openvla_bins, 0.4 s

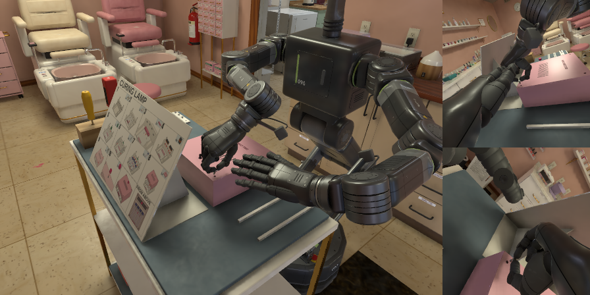R -20 61 765, -24 76 60, -79 20 -58, 0, tips 18 35 107, 19 53 108, 6 45 64, -10 42 58, -22 42 52. L 120 98 661, -20 46 86, 79 60 -13, 30, tips 55 -104 74, 27 -144 97, 4 -154 102, -18 -145 98, -40 -122 85. Base. Camera 577, 2 -85 -53

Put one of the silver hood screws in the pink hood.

128 132 130 136 149 95 0 128 128 128 127 129 129 128 128 128 128 128 128 128 128 128 128 128 128 128 128 128 80 128 128 128 128 128 128 128 128 128 128 128 128 128 128 128 128 128 128
